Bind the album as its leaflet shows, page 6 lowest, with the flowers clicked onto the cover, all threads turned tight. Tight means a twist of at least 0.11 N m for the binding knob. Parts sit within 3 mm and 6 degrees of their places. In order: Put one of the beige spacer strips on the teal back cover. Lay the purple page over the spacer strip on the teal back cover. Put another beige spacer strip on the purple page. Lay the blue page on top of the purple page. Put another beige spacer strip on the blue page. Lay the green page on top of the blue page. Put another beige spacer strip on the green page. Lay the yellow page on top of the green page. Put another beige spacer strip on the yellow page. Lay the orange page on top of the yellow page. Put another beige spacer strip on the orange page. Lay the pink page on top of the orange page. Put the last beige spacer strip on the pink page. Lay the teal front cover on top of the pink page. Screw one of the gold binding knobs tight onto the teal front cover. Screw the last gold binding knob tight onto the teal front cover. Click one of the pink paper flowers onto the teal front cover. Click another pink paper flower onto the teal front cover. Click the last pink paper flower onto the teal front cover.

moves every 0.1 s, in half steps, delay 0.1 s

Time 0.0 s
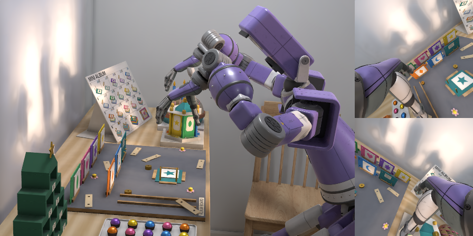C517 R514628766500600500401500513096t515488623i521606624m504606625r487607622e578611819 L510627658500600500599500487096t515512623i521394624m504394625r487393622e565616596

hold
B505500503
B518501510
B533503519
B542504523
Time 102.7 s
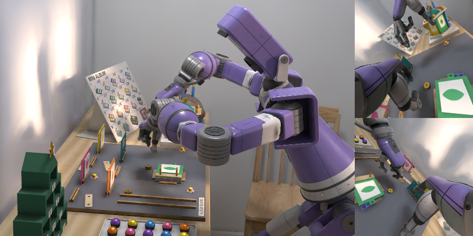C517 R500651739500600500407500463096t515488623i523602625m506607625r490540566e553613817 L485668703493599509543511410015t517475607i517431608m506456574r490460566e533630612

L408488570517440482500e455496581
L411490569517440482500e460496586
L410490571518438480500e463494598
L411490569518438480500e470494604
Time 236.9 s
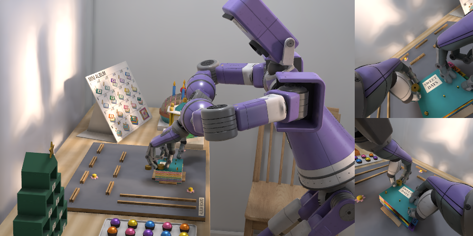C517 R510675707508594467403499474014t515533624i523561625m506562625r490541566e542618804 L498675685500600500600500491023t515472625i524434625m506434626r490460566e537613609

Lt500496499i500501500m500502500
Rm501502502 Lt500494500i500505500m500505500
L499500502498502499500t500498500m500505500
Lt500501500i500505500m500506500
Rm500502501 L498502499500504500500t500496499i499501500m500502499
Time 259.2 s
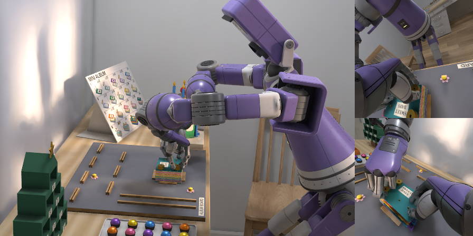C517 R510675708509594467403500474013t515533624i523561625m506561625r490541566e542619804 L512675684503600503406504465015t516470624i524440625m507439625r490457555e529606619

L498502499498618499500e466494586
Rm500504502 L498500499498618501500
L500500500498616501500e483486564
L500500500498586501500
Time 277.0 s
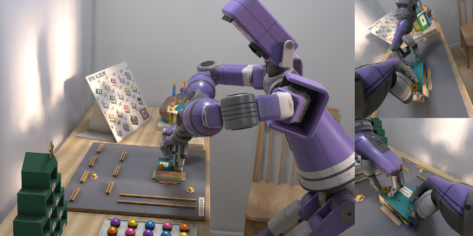C517 R510675708508594467403500474013t515533624i523561625m507561625r490541566e542619804 L512675684501600500544499410022t515472625i524434626m506435626r490460566e548601598

Re499496498 L496498501502450501500
L496500499
Rm500504502
hold
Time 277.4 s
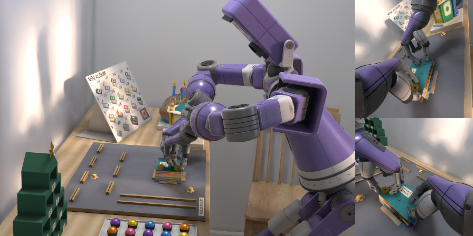C517 R510675708508594467403500474013t515533624i523561625m507561625r490541566e542618804 L512675684500600501567500426023t515472625i524434626m507435626r490460566e550608596

Rm499504502 L500500500500500500500t500499500i500501500m500501500
Li500506500m500506500
L499500502498500501500
Li499506500m500506500
L500502500500502500500t500496499i499502499m500502499
L500502500500506500500t501490498i499503499m499503498r500500499
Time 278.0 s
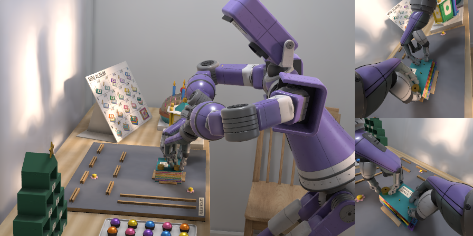C517 R510675708508594467403500474014t515533624i523561625m506562625r490541566e542618804 L512675684500600500567500426018t515473625i524439626m507439626r490460566e549608597

L500502500500508500500t501484496i499505498m499506497r500500497
L500500500500526500500t501483495i499507498m499507497
L500502500498550499500i499508498m500508497r500500497
Rm501503501 L500502500498566499500r500500497
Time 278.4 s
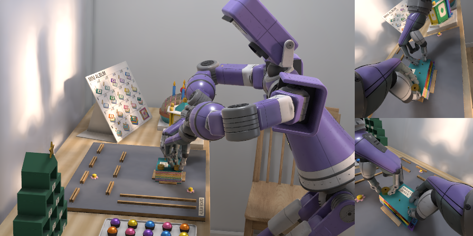C517 R510675708508594467403500474014t515533624i523561625m506562625r490541566e542618804 L512675684500600500560500420016t516470625i524439626m506439626r490460564e550607596

L500500500500572500500
L498500499500572500500r500500497e481518516
Rm500503502 L500500500500574500500e479542517
L500502500501582498500i498508497r500499497
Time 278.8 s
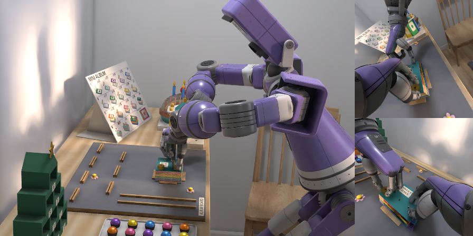C517 R510675708508594467403500474014t515533624i523561625m507562625r490541566e542618804 L512675684499600499513499401015t516470624i524439626m506439626r490460560e547607598

L500502500501598498500
L500500500500612500500
L500500500500616500500t499485496r500499498
L500500500500618500500e437506587
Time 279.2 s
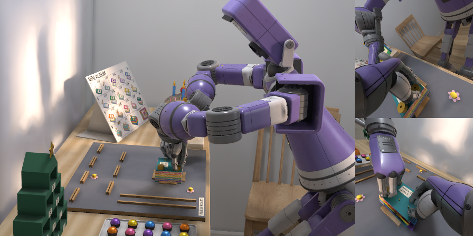C517 R510675708508594467403500474014t515533624i523561625m507562625r490541566e542618804 L512675684500600500446500416015t516470624i524439626m506439626r490459557e538614608

L500502500500620500500e442494590
L500502500498616501500e451484588
L500500500497618503500
Rm499503502 L498500499498618501500e472480571
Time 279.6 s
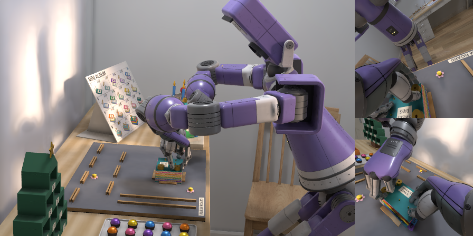C517 R510675708508594467403500474013t515533624i523561625m507561625r490541566e542619804 L512675684500600501401500487016t515471625i524440625m506440626r490458556e526613626

L498502499498616501500e478460565
L498500499498604501500e483456555
L498500499498560501500
L499500498499522502500
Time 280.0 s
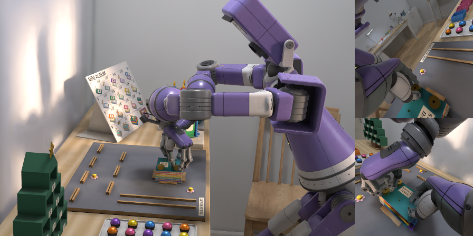C517 R510675708508594467403500474013t515533624i523561625m506561625r490541566e542619804 L512675684501600500423500564016t515471625i524440626m506440626r490458556e521607639

Rm500503502
hold
Rm501503502 Lt500489497i500505498m500504498r500499500
L500500500500496500500t500498500i500501500m500501500r500499500
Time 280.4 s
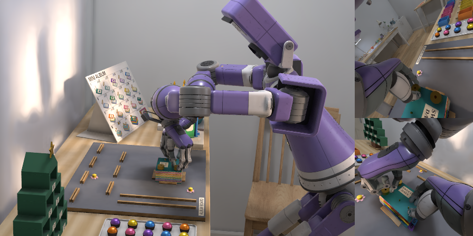C517 R510675708508594467403499474013t515533624i523561625m506561625r490541566e542619804 L512675684500600500430500571016t515471625i524440625m506440626r490458556e521606640

L500500500500480500500t500501500i500499500m500499500r500501500e501498498
L500502500500440500500t500501500i499498500m500499500r500501500
L498502499500404500500t500502500i499498500m500498500e513508458
L498502499500388500500t500503500i500497500m500498500
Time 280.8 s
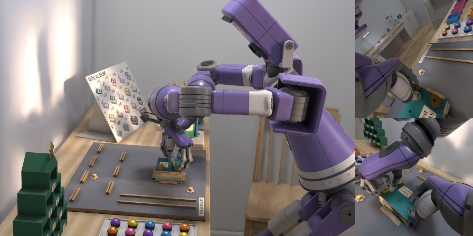C517 R510675708508594467403499474013t515533624i523561625m507561626r490541566e542619804 L512675684500600500416500555019t515472625i524438626m507438626r490458556e521607638

Rm500504501 L498500501500382500500t500503500i500497500m500497500e528506427
L502502501500380500500t500501500
L500498500502380501500t500499500m500498500r500501504e545500411
L500498500502384501500t500498500r500502506
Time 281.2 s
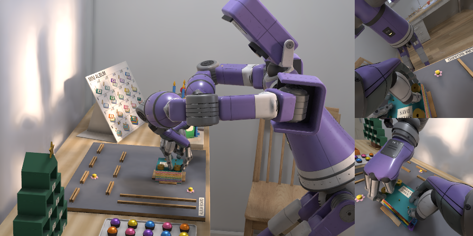C517 R510675708508594467403500474014t515533624i523561625m507562625r490541566e542619804 L512676684500600499404499471025t515475625i523435626m507435626r490458556e527609624

L498500499502382501500m500500499r500502506e560490415
L498500499501382502500t500498499r500501506
Rm499503502 L500498500501388502500r500500504
L502498501502408501500e545470458
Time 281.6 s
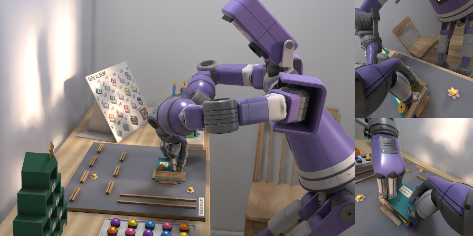C517 R510675708508594467403500474014t515533624i523561625m507562625r490541566e542619804 L511676684500600499461499408023t515473625i523434626m507434625r490460563e539607606

L500500500502426501500
Rm500503502 L500500500502434501500r500500501
L502500501500436500500e519496482
Re500502500 L501500502500434500500e517522484
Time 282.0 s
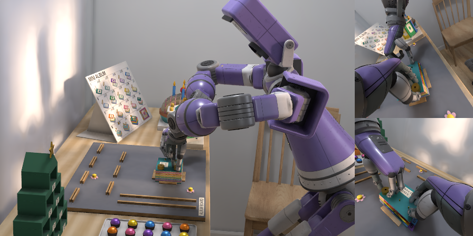C517 R510675708508594467403500474014t515533624i523561625m506562625r490541566e542618804 L512675684500600499520499402022t515472624i523434626m507435625r490460565e547601599

L501502502500432500500e514548485
L498500499502436501500e511554491
Rm500502502 L496500499502460501500
hold
